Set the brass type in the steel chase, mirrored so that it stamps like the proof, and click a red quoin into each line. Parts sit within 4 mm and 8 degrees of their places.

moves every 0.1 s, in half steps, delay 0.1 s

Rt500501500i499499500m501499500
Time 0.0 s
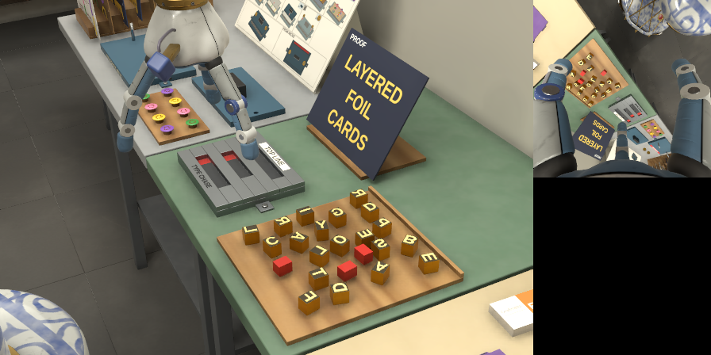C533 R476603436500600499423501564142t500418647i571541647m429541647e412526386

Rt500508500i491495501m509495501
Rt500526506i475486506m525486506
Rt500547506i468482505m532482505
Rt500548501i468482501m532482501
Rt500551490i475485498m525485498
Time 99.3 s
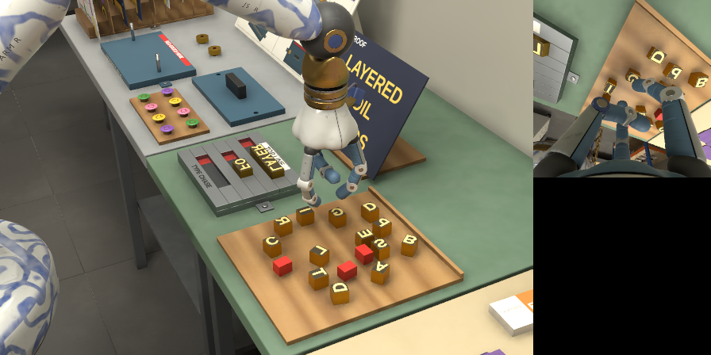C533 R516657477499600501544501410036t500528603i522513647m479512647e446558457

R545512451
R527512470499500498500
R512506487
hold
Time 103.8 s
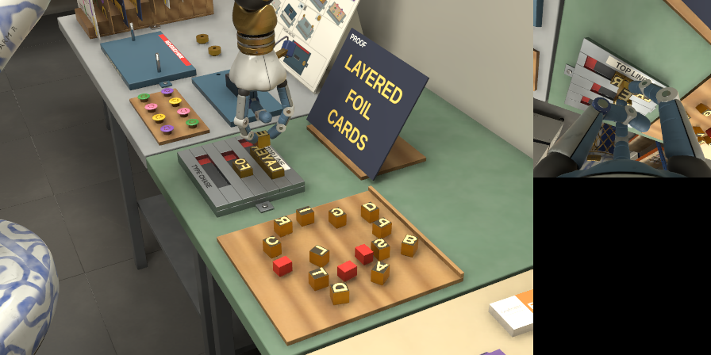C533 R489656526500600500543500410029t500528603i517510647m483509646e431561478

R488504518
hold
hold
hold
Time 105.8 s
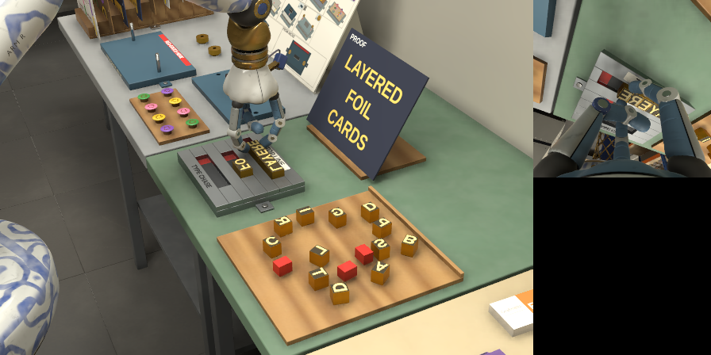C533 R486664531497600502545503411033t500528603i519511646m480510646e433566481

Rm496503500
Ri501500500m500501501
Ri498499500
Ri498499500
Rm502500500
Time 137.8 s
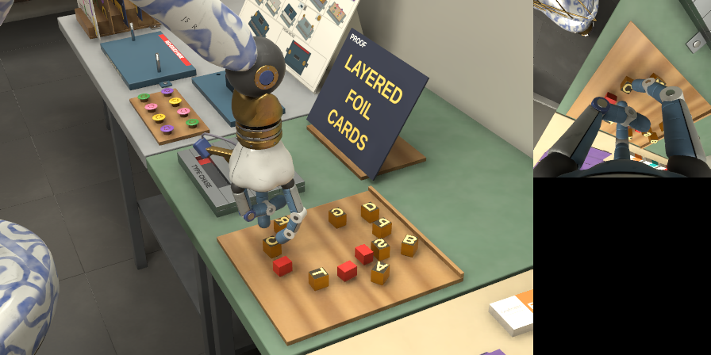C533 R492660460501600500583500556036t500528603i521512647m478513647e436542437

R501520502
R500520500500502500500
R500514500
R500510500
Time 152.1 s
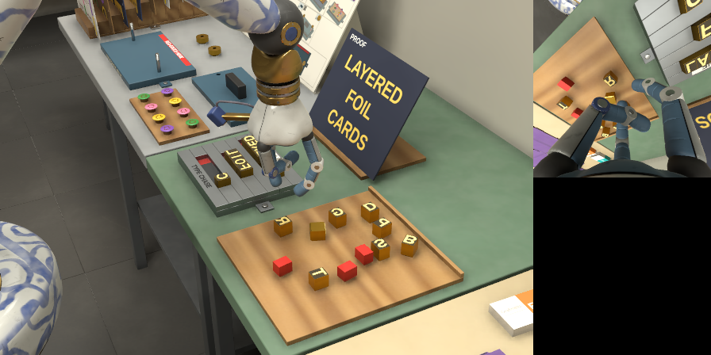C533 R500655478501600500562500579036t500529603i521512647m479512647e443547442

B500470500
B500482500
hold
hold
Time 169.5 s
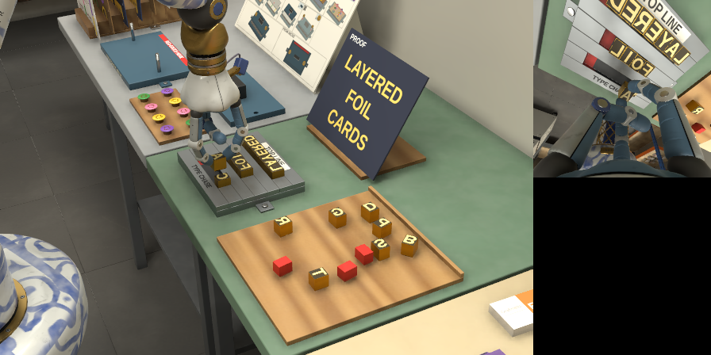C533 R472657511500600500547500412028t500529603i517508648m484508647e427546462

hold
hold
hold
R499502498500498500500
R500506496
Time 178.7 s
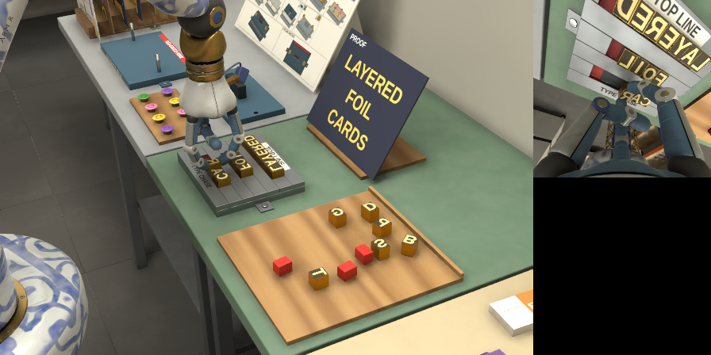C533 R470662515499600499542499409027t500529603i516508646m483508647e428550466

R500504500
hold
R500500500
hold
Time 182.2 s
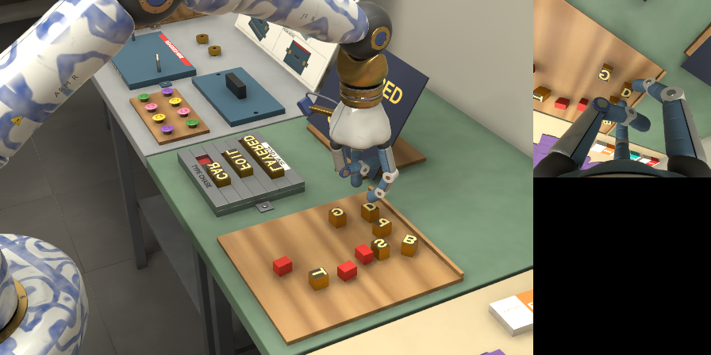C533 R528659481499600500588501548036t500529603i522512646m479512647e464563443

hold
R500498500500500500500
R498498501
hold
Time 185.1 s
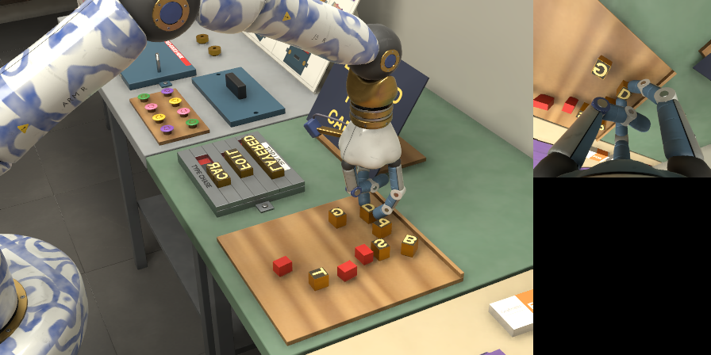C533 R531665480500600500585500553028t500528603i517508648m484508648e467567443

R498468501
R498460501
R494460502500496500500
R479468513500486500500
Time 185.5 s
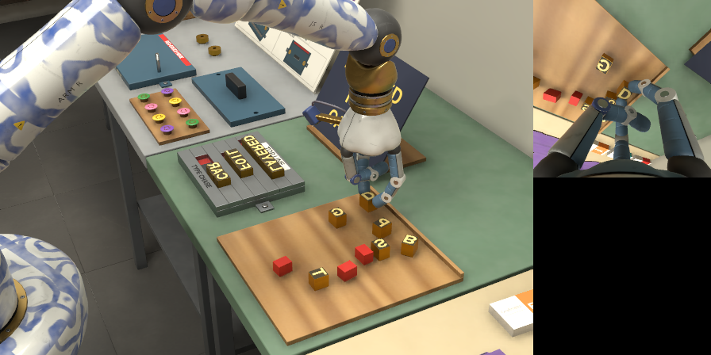C533 R530659480500600500584500554028t500529603i517509648m484508648e465564443

R458480524500472500500
R430488541500454500500
R409494552498438501500
R399498559498432501500e467468505
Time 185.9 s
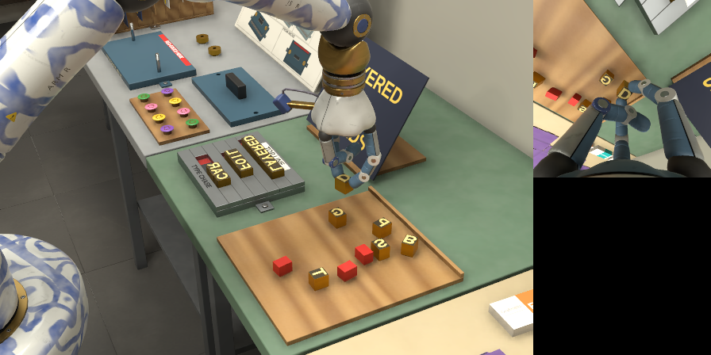C533 R519655487500600500567500574028t500528603i517509648m484508648e460558443

R399498559500432500500
R400498558501432502500
R399500559501432502500
R399502559500432500500
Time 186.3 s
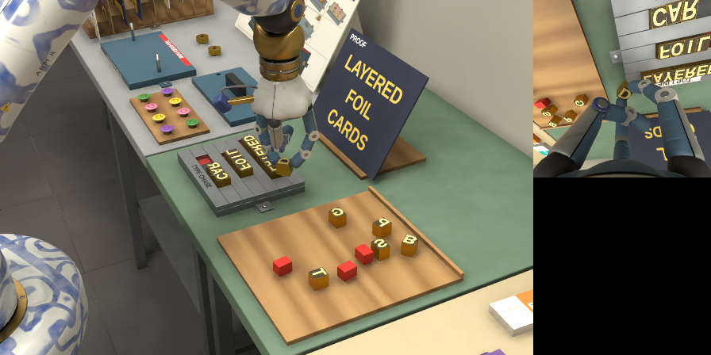C533 R497655500500600500521500598028t500529603i517509648m484508648e453552444

R400502556500434500500
R405506554499436503500
R418510548499444503500
R441512535501458502500
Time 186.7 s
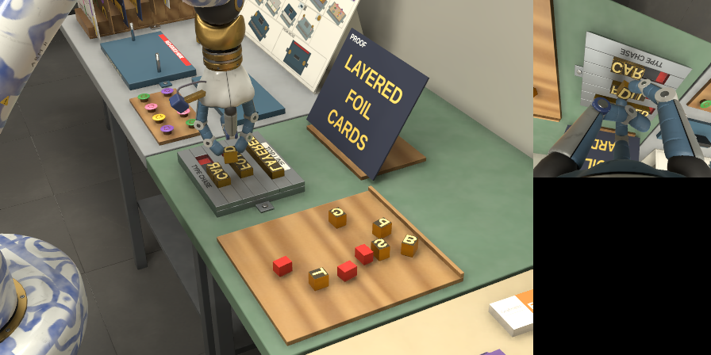C533 R476656512500600499473501596028t500528603i517509648m484508648e447549449

R463510521500474500500
R482506509500488500500
hold
hold
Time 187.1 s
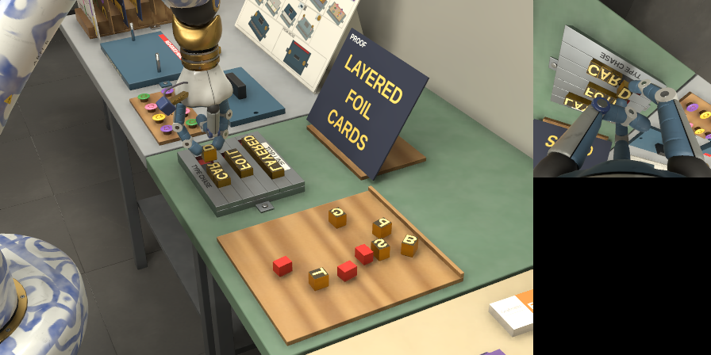C533 R469658516500600499456501590028t500529603i517509648m484508648e446550452

hold
R501502502498496501500
R501506502498494501500
R500514500498496501500
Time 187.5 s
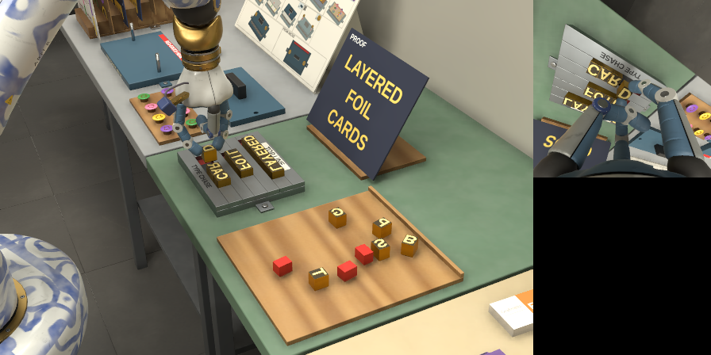C533 R469658516500600499455501589028t500529603i517509648m484508648e446551452

R501518497
R501518497
R501516497
R501514497
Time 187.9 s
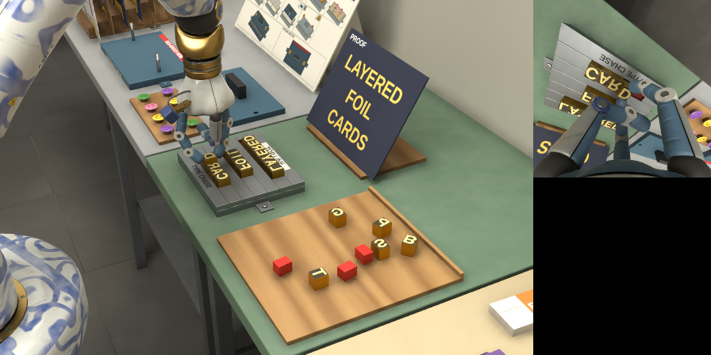C533 R469662516500600498454501589028t500528603i517509648m484508648e447552454

R501510497
hold
R500500500
hold
hold
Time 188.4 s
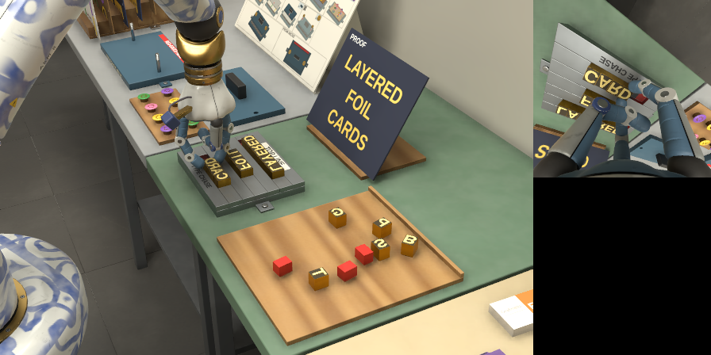C533 R470664516500600498454501589028t500529603i517510648m484508647e448553454

Ri504502500m494504500
Ri507504500m494503499
Rm494503499
Rm496502500
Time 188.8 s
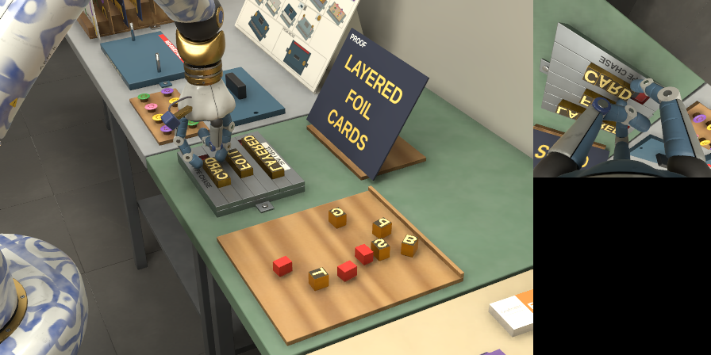C533 R469664516500600498454501589034t500528603i521512648m480511647e448553454

Ri500500499m499501501
Ri498499500m500501501
Ri498499500m501501501
Rm502501501
Rm501500500
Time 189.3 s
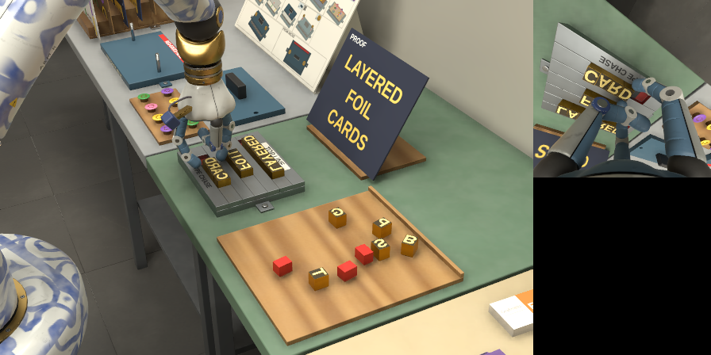C533 R469664516500600498454501589036t500528603i522512648m479512648e448553454

hold
Rm499500499
Ri500500499m499500499
R500498500
R500488500
R500476500
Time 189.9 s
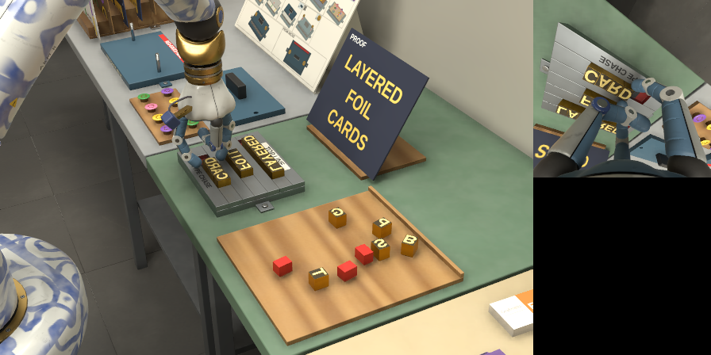C533 R469664516500600498454501589035t500529603i521512647m479512647e448553454

R504470494500502500500
R513472488500508500500
R523478478500518500500
R538484465500528500500
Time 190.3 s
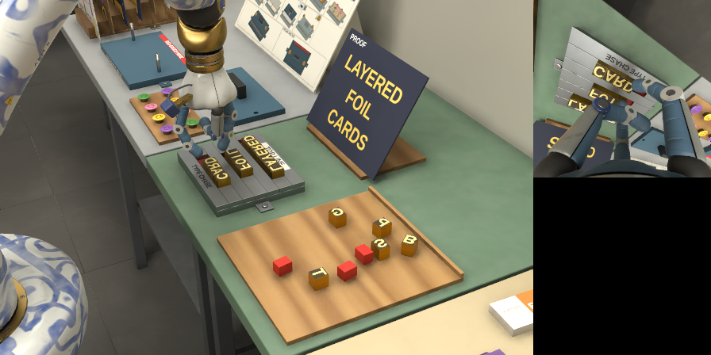C533 R471658514500600499458501591036t500529603i521512647m479512647e447551452

R557492444500542500500
R576496428500556500500
R584498420500562500500
R585498422499562498500
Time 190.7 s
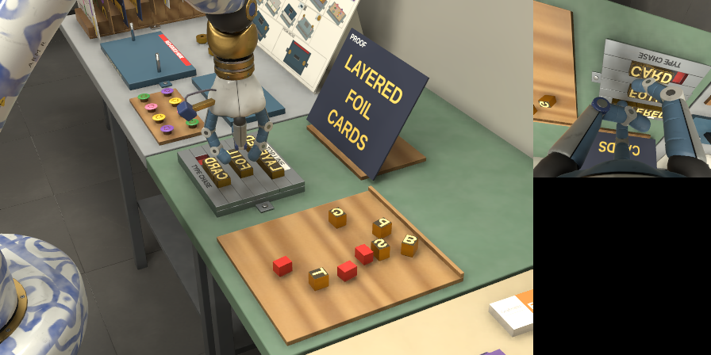C533 R485656501499600499491501600036t500528603i521512647m479512647e448548445

R585498422499564498500
R584500420500564500500
R583500419500562500500
R584500420499562498500e527514472
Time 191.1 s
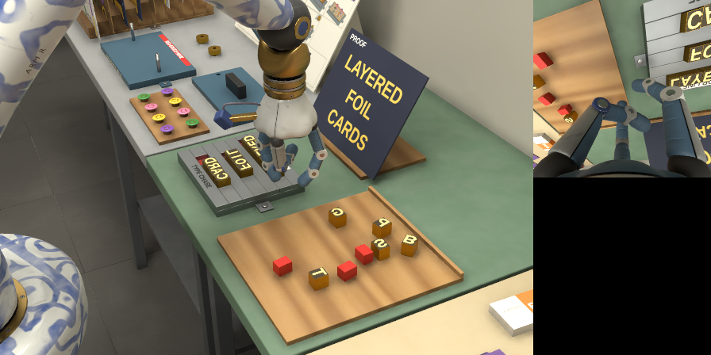C533 R503656484499600499538501592036t500529603i521512647m479512647e452548439

R582502421499562498500
R584504420499562498500
R578510427502558499500
R569514435502552499500
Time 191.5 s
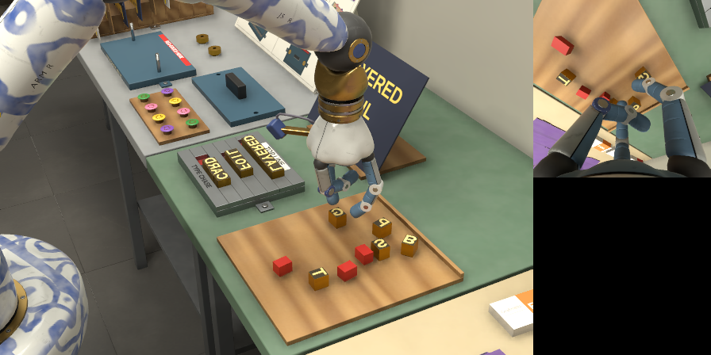C533 R521657466499600500576501565036t500528603i521512647m479512647e458552434

R550514454499538498500
R531512470499522498500
R513508488499510498500
hold
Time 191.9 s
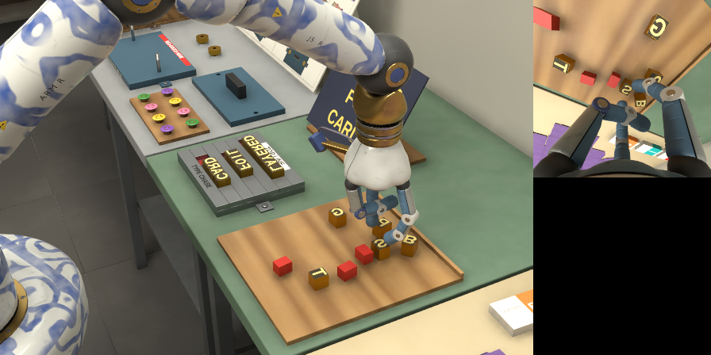C533 R531660457499600500590501544036t500529603i521512647m479512647e464557431

hold
R500498500
hold
hold
R500508500
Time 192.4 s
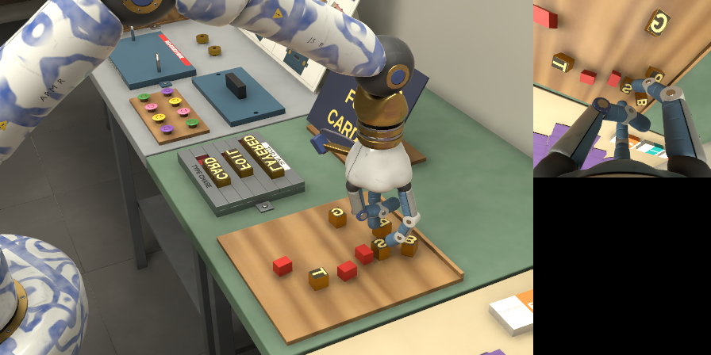C533 R531660457500600500590500544036t500529603i521512647m479512647e464558431

R500516500
R500520500
R500520500
R500516500
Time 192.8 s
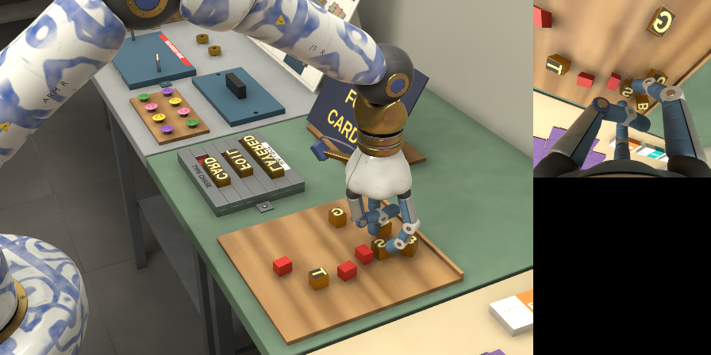C533 R531663457500600500590500544036t500528603i521512647m479512647e465559432

R500510500
R500504500
hold
hold
Ri494497500m506496500
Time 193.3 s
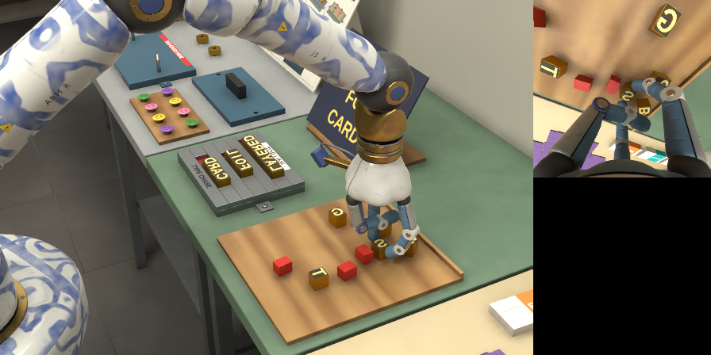C533 R531665457500600500590500544036t500529603i521512647m479512647e466560432

hold
hold
Ri496498500m504498500
Ri493497499m506498499
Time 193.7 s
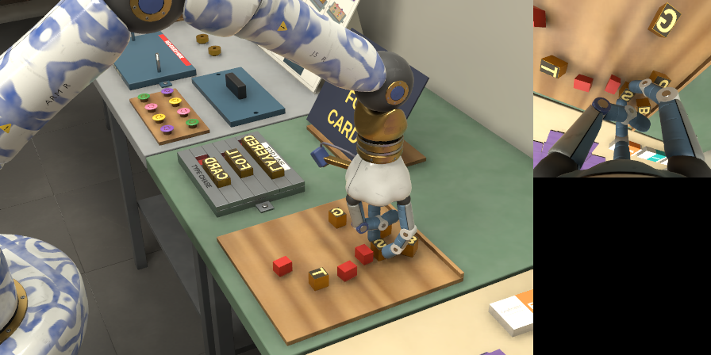C533 R531665457500600500590500544030t500528603i518510647m482509647e466560432

Ri491496498m508498498
Ri489496497m510498497
Ri488497495m512499495
Ri488498495m512500495
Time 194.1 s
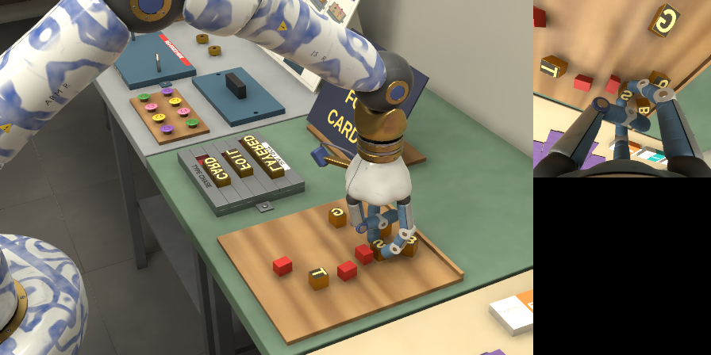C533 R531665457500600500590500544028t500529603i516508648m483508648e466560432

Ri489500495m513501495
hold
hold
R500484500
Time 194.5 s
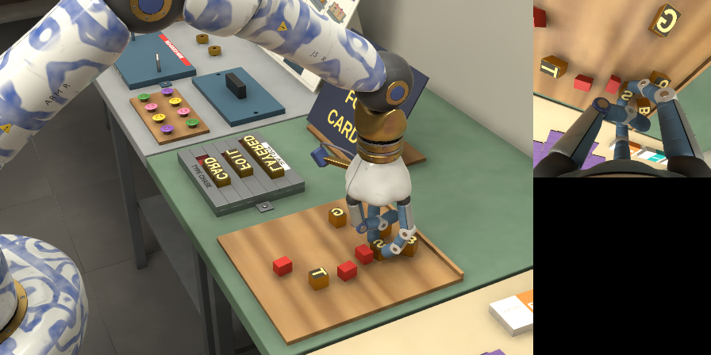C533 R531665457500600500590500544028t500529603i517508647m484510647e466560432

R500468500
R498460501
R494462507500496500500
R480470521500486500500
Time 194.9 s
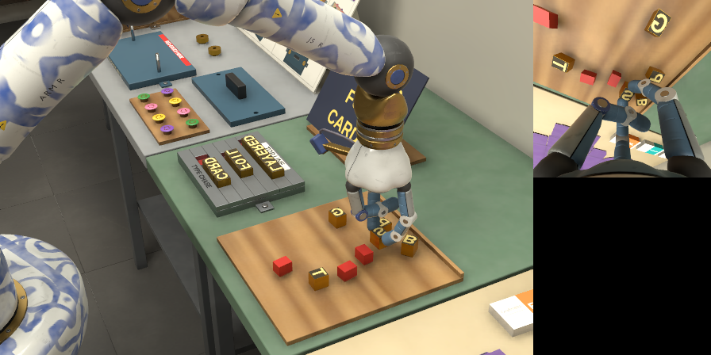C533 R530658458500600500589500545028t500528603i517509647m484510647e463556431

R462480535500474500500
R439488557500458500500
R421494576500444500500
R412496586500438500500
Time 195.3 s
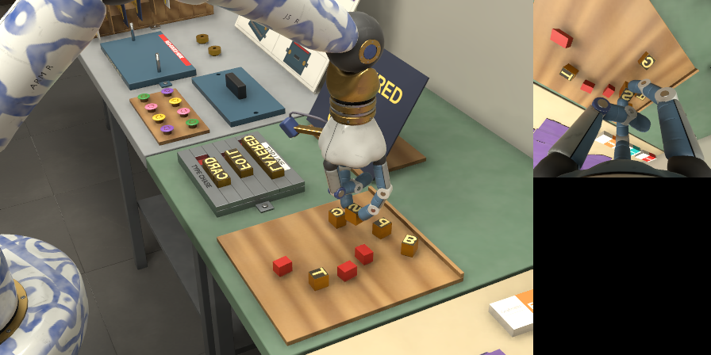C533 R521655467500600500576500565028t500529603i517509647m484510647e459552433

R410498586499438503500
R412500586499440503500
R410500586500438500500
R410498586500438500500
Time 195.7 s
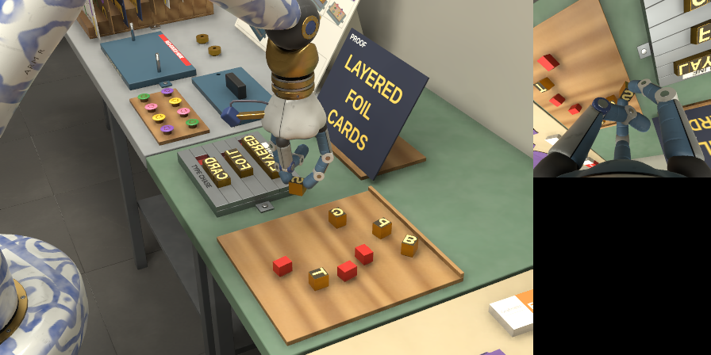C533 R502655486500600499539500592028t500528603i517509647m484510647e452548439

R412498586501438502500
R412502586501438502500
R413504583501440502500e493508531
R418506579500442500500
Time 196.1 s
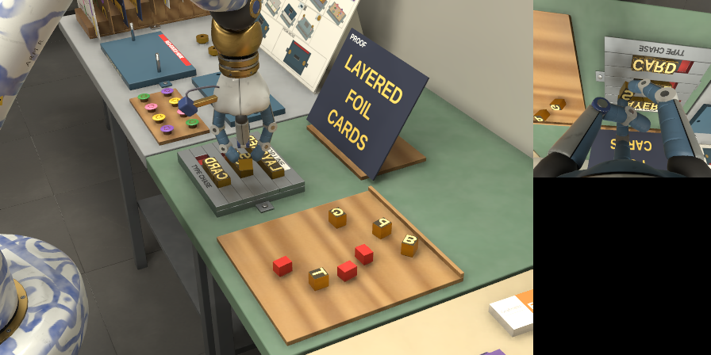C533 R480655507500600499487501599028t500529603i517509647m484510647e447548447

R429508570500450500500
R446510552501464502500
R468508533503478501500
R486504514503488501500
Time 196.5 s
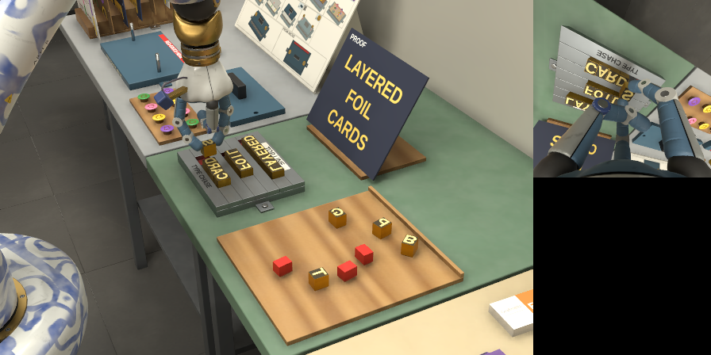C533 R468657519500600499460501592028t500528603i517509647m484510647e446550453

hold
hold
hold
R500500500500510500500
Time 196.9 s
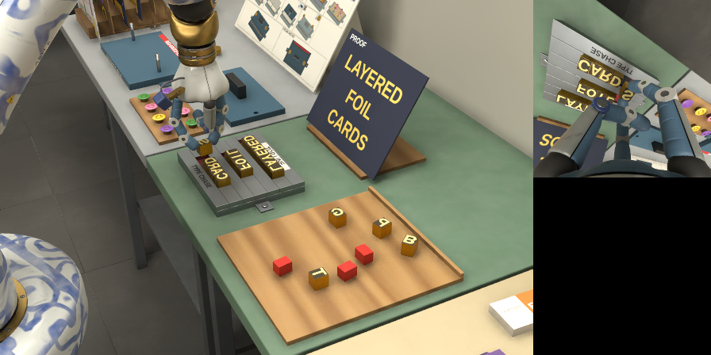C533 R467657520500600500457500590028t500529603i517509647m484510647e446551454

R501502502499516498500
R500506500
R500510500500504500500
R501514497
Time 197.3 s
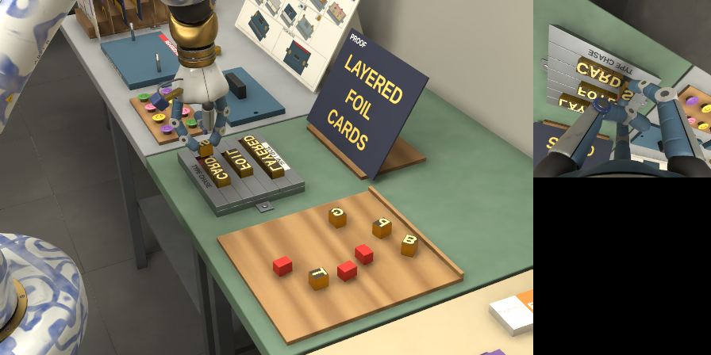C533 R467658520500600500464500593028t500529603i517509647m484510647e445551455

R503520497
R501520497
R501516497
R501512497
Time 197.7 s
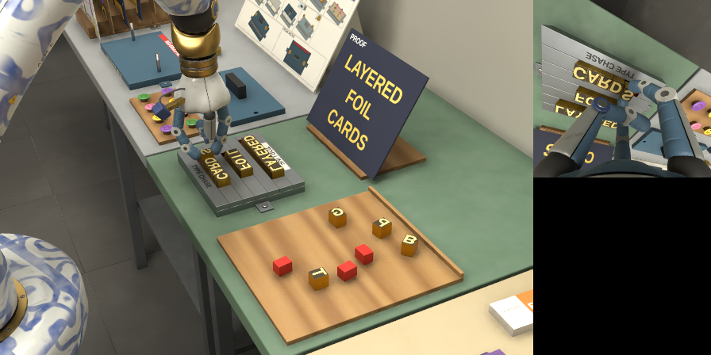C533 R468662519500600500464500593028t500528603i517509647m484510647e446553456

R501508497
R500504500
hold
hold
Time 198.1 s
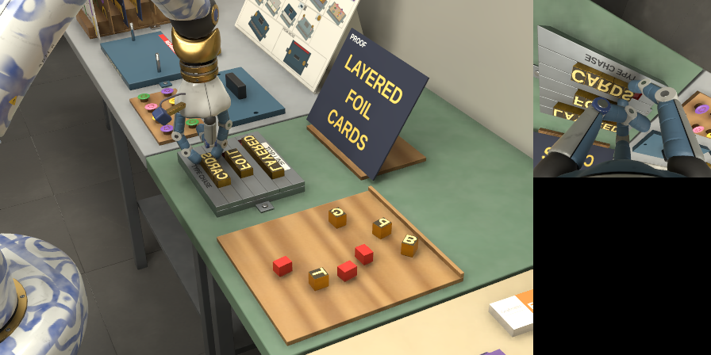C533 R468664519500600500464500593028t500529603i517509647m484510647e447553456

Ri505503500m495503500
Ri507504500m493504500
hold
hold
Ri500501500m499499500
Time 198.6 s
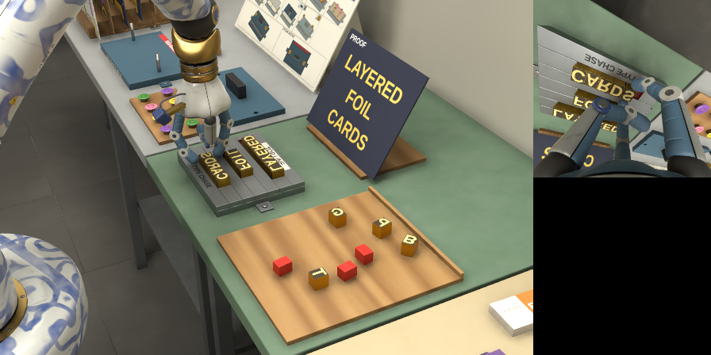C533 R468664519500600500464500593036t500528603i523512647m479514647e447554456

Ri498500500m501498500
Ri498500499m501498499
hold
hold
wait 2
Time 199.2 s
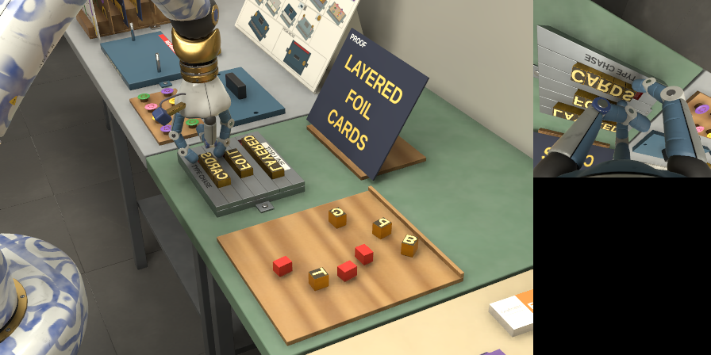C533 R468664519500600500464500593036t500528603i522512647m479512647e447554456

R500488500
R501476497
R503470492500498500500
R507472484
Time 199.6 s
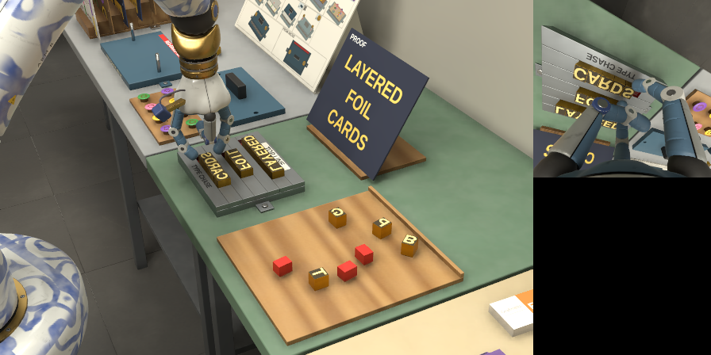C533 R468662519500600500464500593036t500529603i522512646m479512646e446552455

R515478468498498501500
R523484450500496500500
R536492423500492500500
R545496399500490500500
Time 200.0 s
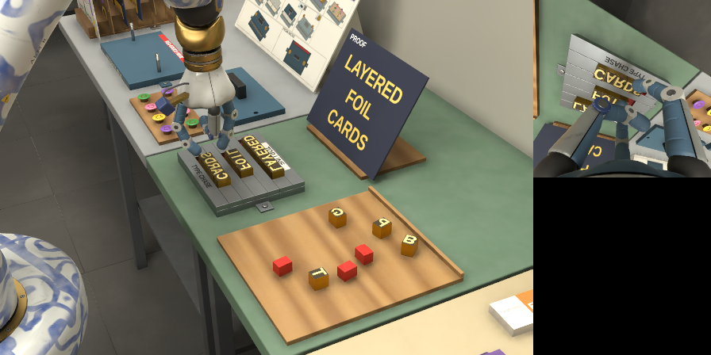C533 R471657512500600500462500593036t500528603i522512646m479512646e445548449

R552498388500490500500
R551498386498490501500
R552498388498490501500
R552500388498490501500
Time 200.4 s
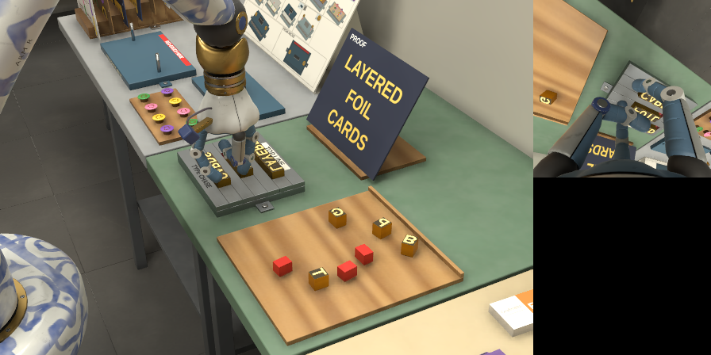C533 R481656489500600500455500590036t500529603i522512646m479512646e446543435

R552502388498490501500
R551506391500490500500
R547510399500490500500e512502443
R542512407497492499500
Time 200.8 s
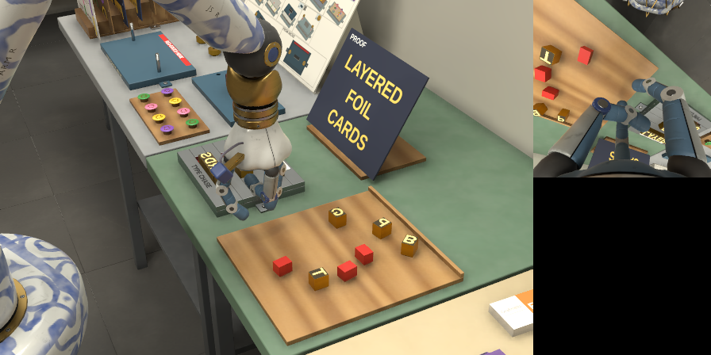C533 R492657465500600500449500586036t500529603i522512646m479512646e447540422

R530514431497494499500
R518512460
R510508481500498500500
hold
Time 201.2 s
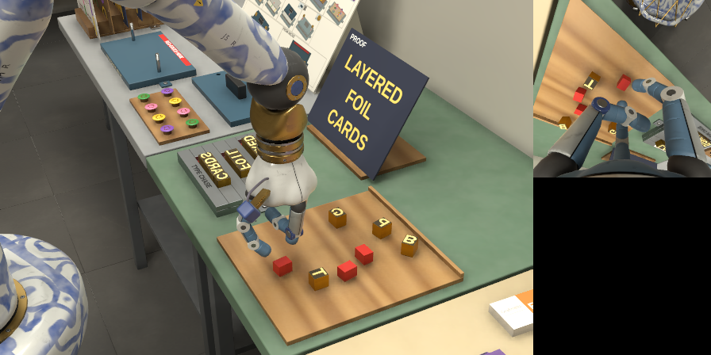C533 R499660450500600500445500583036t500529603i522512646m479512646e450542415

hold
hold
hold
R500508500
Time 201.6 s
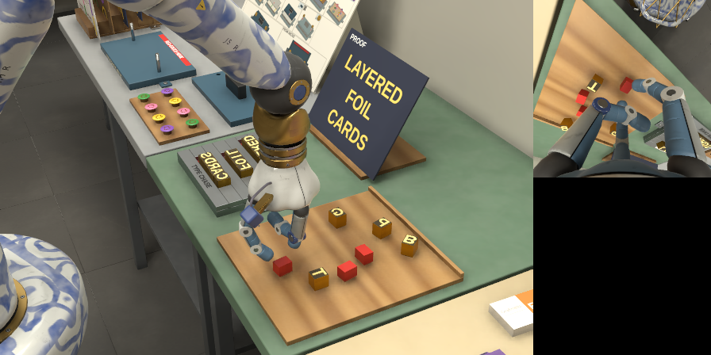C533 R500660449500600500444500583036t500529603i522512646m479512646e450542414

R499516498500502500500
R499520498
R500520500
R500516500
